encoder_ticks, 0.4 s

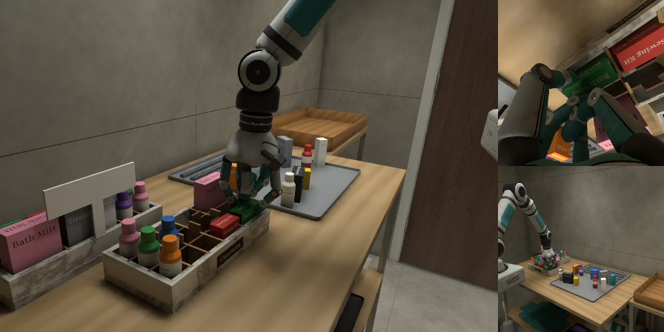R joints -13 39 105 1 34 23, 582 121 65, 4 1 -100, 98 -18 4, 26, tips 0 -24 146, -20 7 92, 11 16 148, -11 16 148, 14 5 119. Torso joints 721. Base. Camera 377 707 354, 32 -89 -32, -94 -35 5
1902,2488,3240,2055,2436,2307,26,0,-24,146,-20,7,92,11,16,148,-11,16,148,14,5,119,721,0,0,2048

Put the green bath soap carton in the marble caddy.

1902,2491,3241,2057,2431,2305,31,0,-30,147,-21,6,94,14,18,147,-13,19,147,18,6,113,721,0,0,2048
